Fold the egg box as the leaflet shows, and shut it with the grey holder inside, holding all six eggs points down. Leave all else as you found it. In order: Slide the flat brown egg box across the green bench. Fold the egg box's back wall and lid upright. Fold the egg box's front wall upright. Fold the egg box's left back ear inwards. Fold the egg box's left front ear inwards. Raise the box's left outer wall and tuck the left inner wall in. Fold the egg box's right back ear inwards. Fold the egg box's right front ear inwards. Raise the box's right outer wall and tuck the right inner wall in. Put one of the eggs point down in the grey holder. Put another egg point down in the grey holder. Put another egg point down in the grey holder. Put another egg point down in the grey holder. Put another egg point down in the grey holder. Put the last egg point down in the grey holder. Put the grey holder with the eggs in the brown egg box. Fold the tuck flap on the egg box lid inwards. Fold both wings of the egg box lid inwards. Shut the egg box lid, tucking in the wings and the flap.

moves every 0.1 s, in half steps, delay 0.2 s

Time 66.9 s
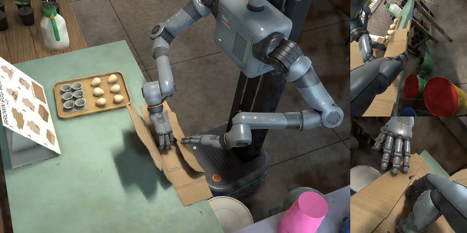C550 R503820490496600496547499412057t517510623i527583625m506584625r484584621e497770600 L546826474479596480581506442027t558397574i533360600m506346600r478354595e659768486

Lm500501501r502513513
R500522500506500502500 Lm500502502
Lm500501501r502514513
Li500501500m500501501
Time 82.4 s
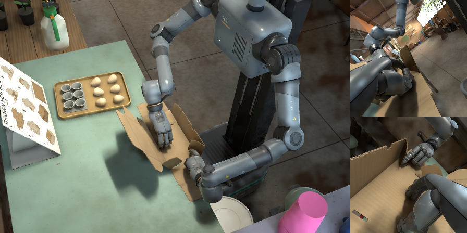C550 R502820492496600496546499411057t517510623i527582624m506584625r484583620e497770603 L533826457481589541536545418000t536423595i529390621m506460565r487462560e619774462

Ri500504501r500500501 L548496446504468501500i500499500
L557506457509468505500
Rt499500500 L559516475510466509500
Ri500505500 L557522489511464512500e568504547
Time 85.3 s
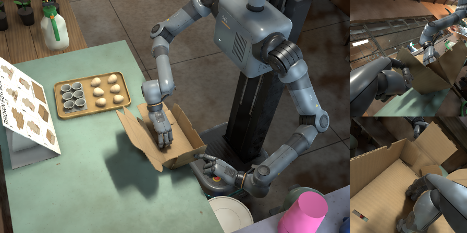C550 R502820492496600496546499411058t517510624i527584625m506584625r484584621e497770603 L542810446431567528562575474000t536423595i530389621m506460565r487462560e648777485

L497504497i500499500
Ri500503500
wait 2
Rt499503500i500498500m500497500r500497500 L515530486500492500500
R496520504t500509500i499491500m500491500r501491500 L533560478501484501500
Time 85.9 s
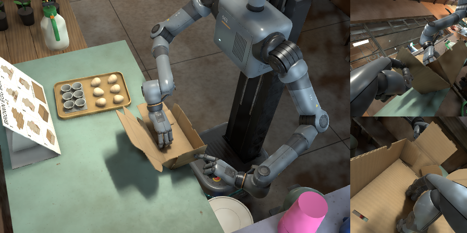C550 R502820492496600496546499411058t517510624i527584625m506584625r484584621e497770603 L542811446431566528561575475000t536423595i530388620m506460565r487462560e648777485

R491496519501506493500t500507500i500496500m500498500r500495500 L542574476502482504500e499514528
R488472538499514486500t501524497i499486499m500495499r500496500 L541570478502482504500
R486456552497522482500t503537490i498479496m500491497r500496500 L525542487i500501500
R486460565499526477500t504539486i498476494m500486496r500495500 L508512497500496500500
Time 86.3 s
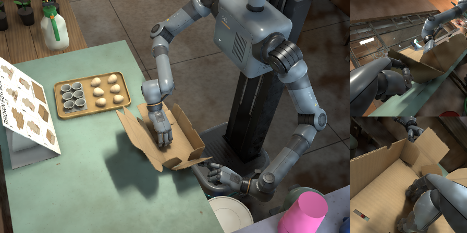C550 R502820494497600498544499410048t516514624i527580625m506578625r485577621e497770604 L548821442427565522562576481000t536423595i530388620m506460565r487462560e648780490

R484468569500528476500t499490502i500502501m500500501r500498500 Li500501500
R485476553500524479500t498477507i501510503m500502502r500497500 L500500500
R492488525t498474508i501512503r500499500
Rm500500501
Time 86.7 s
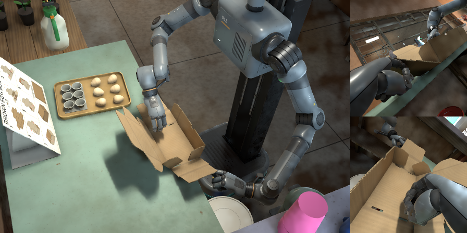C550 R499811506512599495526492404000t519547615i525560621m506568622r485573621e498770619 L551826441426564519562577484000t536423595i530390620m506460565r487462560e647781491

hold
R499498504500502497500
R492494515499510492500 L500500500
R486490525501516487500 L501500499
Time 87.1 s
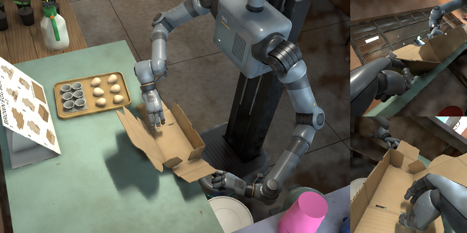C550 R498809509517598495521491403034t517522623i526572624m506572625r485572621e498770623 L551826441426564519562577484000t536423595i530390620m506460565r487462560e647781491

R483488528499516486500
R482488529500518484500
R478488534502524480500
R471488539501528477500
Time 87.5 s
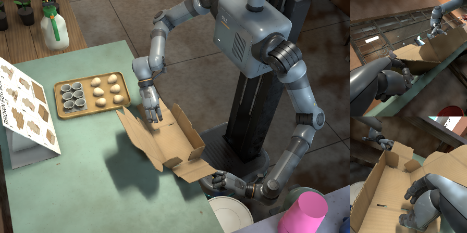C550 R496807514524597492510490401034t517522623i526572624m506572625r485572621e500769628 L551826440426564519562577484000t536423595i530390620m506460565r487462560e647781491

R470488540500528476500 L499500501
R470488540498528475500
R470488540498530475500
R470488537501530474500
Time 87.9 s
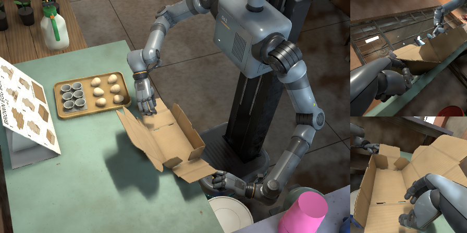C550 R490804521538592487489490401034t517522623i526572624m506572625r485572621e503768636 L551826440426564519562577484000t536423595i530390620m506460565r487462560e647781491

R471490533501528474500
R472492526500528476500
R474498512500528476500
R476504497500530476500
